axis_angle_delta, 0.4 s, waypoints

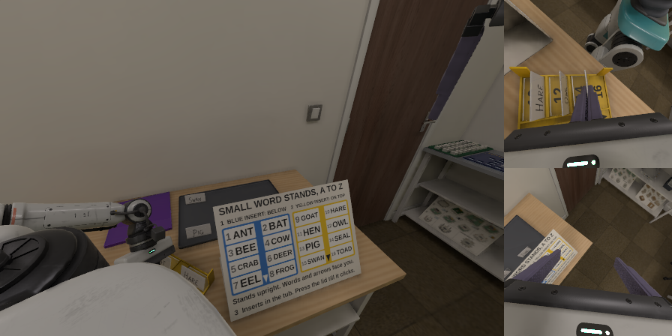R 562 35 521, 40 6 -91, 14 -99 0, 128. L 109 390 41, -12 -58 -80, -86 -35 38, 2. Base. Camera 129 68 587, 57 66 -50, 75 -66 0

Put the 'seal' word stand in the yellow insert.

right position: 0.0 0.0 0.0
left position: 0.0 0.0 -0.7; rotation: 0.31 -0.93 0.18 0.1; gripper: 2.4
base: 0.0 0.0 0.0
